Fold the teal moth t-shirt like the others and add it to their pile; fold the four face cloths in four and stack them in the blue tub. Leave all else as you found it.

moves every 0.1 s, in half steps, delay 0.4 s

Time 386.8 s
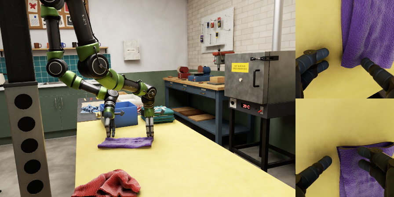C510 R499598536502594467495467406042t500470645i512529647m488529647e441504483 L442599542501594467495467406052t500535646i512466647m488466647e371505565

R497442518528500498500 L495436528528500498500
R498444503526496498500 L494436525526500498500
R499460492517482500500 L496450519520500499500
R500476490508470499500 L500468514513502499500
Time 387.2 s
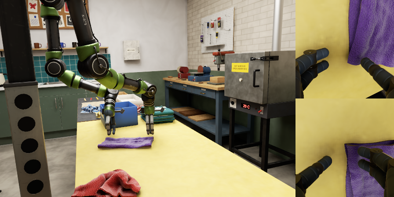C510 R499595541502596473495473404042t500470645i512529647m488529647e441504482 L443595546502596473495473404052t500535646i512466647m488466647e368505564

R501488488503460500500 L501480513508502499500
R502494487500458497500 L501484513504500498500
R501494484498456499500 L500484514504500498500
R500494483498458499500 L498484513504500498500
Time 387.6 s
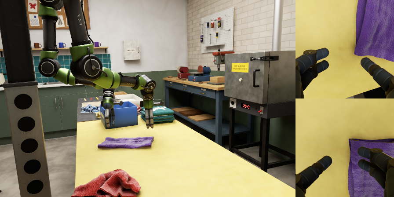C510 R499586542504599487502487401042t500470645i512529647m488529647e435505476 L442585550503599487494488401052t500535646i512466647m488466647e360504563

R499494480498456499500 L498484513505500496500
R502494480501456498500 L498484513
R502496480501456498500 L500484514504500498500
R502496480498458499500 L501482516506500499500
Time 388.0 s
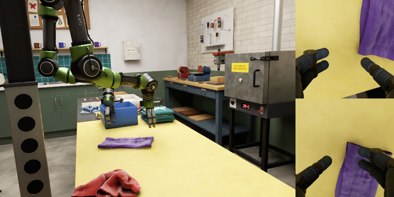C510 R499585540508599488527486405042t500470645i512529647m488529647e435505476 L442582553504599490494490401052t500535646i512466647m488466647e359504563

R502496480498458499500 L501482516506500499500
R503494478498458499500 L501482516506500499500
R503494478500456497500 L500482517505500496500
R502494477500456497500 L500482517
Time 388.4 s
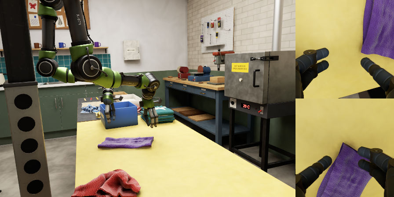C510 R500585537512599491548486413042t500470645i512529647m488529647e436505475 L442580555506600492494492400052t500535646i512466647m488466647e358504562

R500496478498456499500 L499482516504500498500
R500496478498458499500 L500482514504500498500
R502496480498458499500 L500484514506500499500
R503496478498458499500 L500484517507500497500
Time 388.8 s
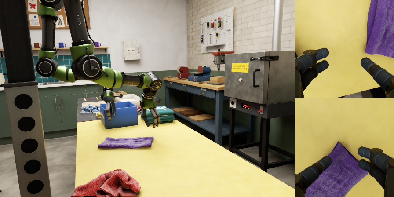C510 R501584533515599494570485430042t500470645i512529647m488529647e436505475 L443577559507600495494496400052t500535646i512466647m488466647e357504562

R503496478498456499500 L500484517
R503496478498456499500 L499482516504500498500
R502494480500456497500 L500482514504500498500
R502494480500458497500 L499482516504498498500
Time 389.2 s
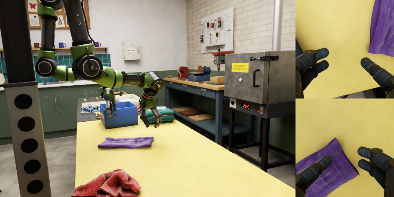C510 R501583529517598498585484450042t500470645i512529647m488529647e437505475 L443574562508600498494499400052t500535646i512466647m488466647e357504561

R502494480498460499500 L500484514504498498500
R501496481498466499500 L500486514504500498500
R500496486500472500500 L500488510504500498500
R500498490500480500500 L500492507
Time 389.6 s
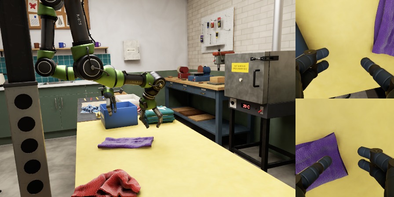C510 R502583526519598502595483474042t500470645i512529647m488529647e437505475 L443571564509600500494501400052t500535646i512466647m488466647e356504561

R500498493500488500500
hold
hold
hold
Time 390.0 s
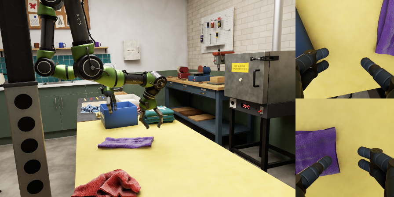C510 R502582524518598505598482490042t500470645i512529647m488529647e438505475 L444569566510599502494503400052t500535646i512466647m488466647e356504560

R496508499498500503500t500499500
R491520499497500508500
R487534498497500515500
R484544499496500519500
R482552497497500522500
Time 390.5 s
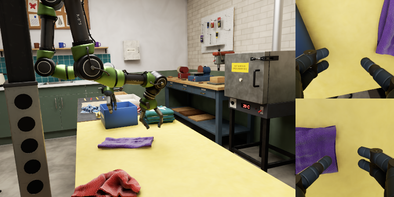C510 R502582523518598506598482494042t500470645i512529647m488529647e438505475 L444569567510599503495503400052t500535646i512466647m488466647e356504560

R482552497497500522500
R483548496495500521500
R483542496496500519500 L497498500
R487534498497500515500
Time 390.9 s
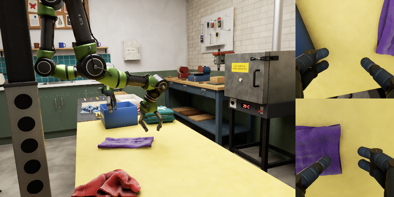C510 R501587523511599504599489494043t500469645i512529647m488529647e441504477 L444569567510599503495503400052t500535646i512466647m488466647e356504560

R490526498498500510500
R494516498498500506500
R496510499
R500508500
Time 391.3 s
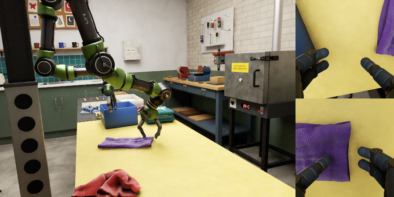C510 R498596522498600501600502494043t500469645i512529647m488529647e449502482 L444569567510599503495503400052t500535646i512466647m488466647e356504560

R498510499
R498510499
R498510499
R498508499
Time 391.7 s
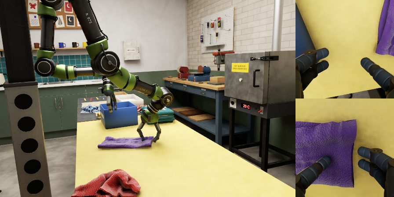C510 R496600522493600500600507494043t500469645i512529647m488529647e454501484 L444569567510599503495503400052t500535646i512466647m488466647e356504560

hold
hold
R498502499
hold
